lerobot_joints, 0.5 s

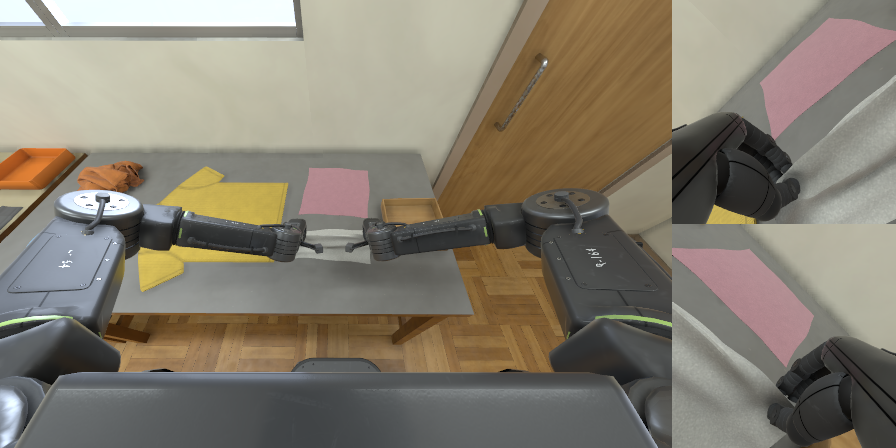R joints 74 33 -116 106 16 -65 106, 501 -97 843, 10 0 -99, 99 0 10, 0, tips 14 37 102, 18 49 105, 3 48 104, -11 45 102, -24 46 92. L joints 74 35 -116 108 16 -65 105, 498 106 844, 10 0 -99, -99 0 -10, 0, tips 14 -38 102, 17 -50 105, 4 -51 105, -11 -47 102, -23 -48 92. Torso joints 786. Base. Head 0 54. Camera 127 0 1446, 58 0 -82, 0 -100 0
{"right_j1.pos": 74.0, "right_j2.pos": 33.0, "right_j3.pos": -116.3, "right_j4.pos": 106.4, "right_j5.pos": 16.3, "right_j6.pos": -65.2, "right_j7.pos": 105.6, "right_grip.pos": 0, "right_thumb_x.pos": 13.7, "right_thumb_y.pos": 37.0, "right_thumb_z.pos": 101.8, "right_index_x.pos": 17.7, "right_index_y.pos": 48.8, "right_index_z.pos": 104.6, "right_middle_x.pos": 3.0, "right_middle_y.pos": 48.1, "right_middle_z.pos": 104.0, "right_ring_x.pos": -10.8, "right_ring_y.pos": 44.9, "right_ring_z.pos": 102.2, "right_little_x.pos": -23.5, "right_little_y.pos": 46.3, "right_little_z.pos": 92.2, "left_j1.pos": 74.0, "left_j2.pos": 34.8, "left_j3.pos": -116.4, "left_j4.pos": 107.7, "left_j5.pos": 15.6, "left_j6.pos": -64.9, "left_j7.pos": 105.3, "left_grip.pos": 0, "left_thumb_x.pos": 13.8, "left_thumb_y.pos": -38.1, "left_thumb_z.pos": 101.5, "left_index_x.pos": 17.1, "left_index_y.pos": -49.9, "left_index_z.pos": 104.5, "left_middle_x.pos": 3.5, "left_middle_y.pos": -50.7, "left_middle_z.pos": 104.7, "left_ring_x.pos": -10.7, "left_ring_y.pos": -46.7, "left_ring_z.pos": 102.2, "left_little_x.pos": -23.4, "left_little_y.pos": -48.1, "left_little_z.pos": 91.6, "t1.pos": 786.3, "forward.pos": 0.0, "left.pos": 0.0, "turn_left.pos": 0.0, "pan.pos": 0.0, "tilt.pos": 54.5}

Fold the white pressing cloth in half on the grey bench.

{"right_j1.pos": 77.7, "right_j2.pos": 34.8, "right_j3.pos": -114.2, "right_j4.pos": 109.4, "right_j5.pos": 18.1, "right_j6.pos": -67.0, "right_j7.pos": 103.4, "right_grip.pos": 0, "right_thumb_x.pos": 13.7, "right_thumb_y.pos": 43.4, "right_thumb_z.pos": 99.2, "right_index_x.pos": 17.3, "right_index_y.pos": 42.7, "right_index_z.pos": 102.4, "right_middle_x.pos": 3.2, "right_middle_y.pos": 46.6, "right_middle_z.pos": 103.6, "right_ring_x.pos": -10.8, "right_ring_y.pos": 44.8, "right_ring_z.pos": 102.2, "right_little_x.pos": -23.4, "right_little_y.pos": 46.7, "right_little_z.pos": 92.2, "left_j1.pos": 77.7, "left_j2.pos": 36.5, "left_j3.pos": -114.1, "left_j4.pos": 110.1, "left_j5.pos": 17.7, "left_j6.pos": -66.2, "left_j7.pos": 102.6, "left_grip.pos": 0, "left_thumb_x.pos": 14.1, "left_thumb_y.pos": -43.6, "left_thumb_z.pos": 99.4, "left_index_x.pos": 16.9, "left_index_y.pos": -43.7, "left_index_z.pos": 102.4, "left_middle_x.pos": 3.7, "left_middle_y.pos": -48.7, "left_middle_z.pos": 103.7, "left_ring_x.pos": -10.6, "left_ring_y.pos": -47.3, "left_ring_z.pos": 102.1, "left_little_x.pos": -23.4, "left_little_y.pos": -48.1, "left_little_z.pos": 91.7, "t1.pos": 786.4, "forward.pos": 0.0, "left.pos": -0.1, "turn_left.pos": 0.0, "pan.pos": 0.1, "tilt.pos": 54.4}
